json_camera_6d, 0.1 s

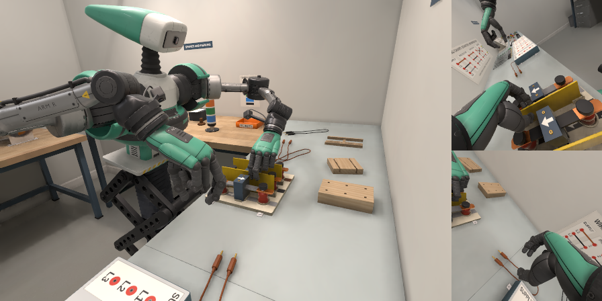R -52 80 438, 5 93 36, 99 1 -16, 32, tips 15 23 124, 24 70 125, 6 70 125, -10 40 66, -22 39 60. L 96 75 746, -10 96 27, 44 -20 87, 13, tips 15 -33 124, 23 -61 125, 6 -62 124, -10 -42 58, -22 -41 53. Base. Camera 1216, -6 -93 -36
{"right": {"position": [-0.052, 0.080, 0.438], "rotation": [0.153, -0.361, 0.920, 0.987, 0.008, -0.161], "gripper": 0.032, "thumb": [0.015, 0.023, 0.124], "index": [0.024, 0.070, 0.125], "middle": [0.006, 0.070, 0.125], "ring": [-0.010, 0.040, 0.066], "little": [-0.022, 0.039, 0.060]}, "left": {"position": [0.096, 0.075, 0.746], "rotation": [-0.890, -0.205, 0.406, 0.445, -0.202, 0.873], "gripper": 0.013, "thumb": [0.015, -0.033, 0.124], "index": [0.023, -0.061, 0.125], "middle": [0.006, -0.062, 0.124], "ring": [-0.010, -0.042, 0.058], "little": [-0.022, -0.041, 0.053]}, "base": [0.000, 0.000, 0.000]}

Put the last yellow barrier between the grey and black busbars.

{"right": {"position": [-0.052, 0.080, 0.438], "rotation": [0.153, -0.361, 0.920, 0.987, 0.008, -0.161], "gripper": 0.032, "thumb": [0.015, 0.023, 0.125], "index": [0.024, 0.070, 0.126], "middle": [0.006, 0.071, 0.125], "ring": [-0.010, 0.040, 0.065], "little": [-0.021, 0.039, 0.060]}, "left": {"position": [0.096, 0.075, 0.746], "rotation": [-0.890, -0.205, 0.406, 0.445, -0.202, 0.873], "gripper": 0.015, "thumb": [0.015, -0.032, 0.125], "index": [0.023, -0.061, 0.125], "middle": [0.006, -0.061, 0.125], "ring": [-0.010, -0.042, 0.062], "little": [-0.022, -0.040, 0.056]}, "base": [0.000, 0.000, 0.000]}
